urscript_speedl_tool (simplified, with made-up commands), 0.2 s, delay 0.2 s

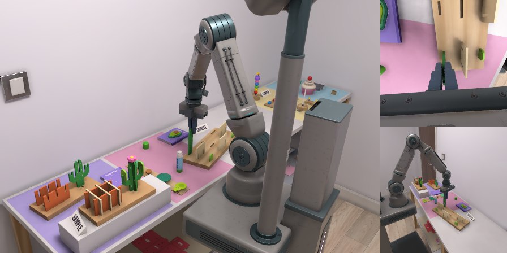R 28 707 1385, 0 100 0, 88 0 -48, 4. Base. Camera 831, 1 45 90, 100 -2 0

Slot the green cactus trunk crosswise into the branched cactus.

speedl(in_tool([-0.106, -0.068, -0.132, 0.00, 0.00, -0.49]), a=5)
rq_move(255)
set_base([0.000, 0.000, 0.00])
